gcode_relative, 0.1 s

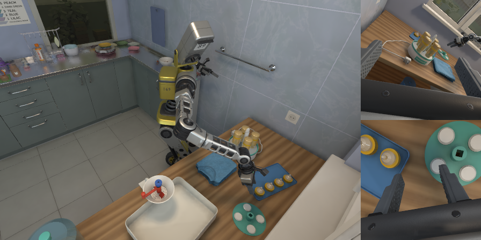R 418 -594 144, 41 -13 -90, -35 -94 -2, 53. L 251 307 305, 62 -78 -7, -70 -60 40, 110. Base. Camera 74 -1165 988, -4 78 -62, 100 7 3

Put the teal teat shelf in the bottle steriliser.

T1 G91 G1 X0.6 Y-20.8 Z-4.4 A-0.1 B0.4 C-3.5 S50.2
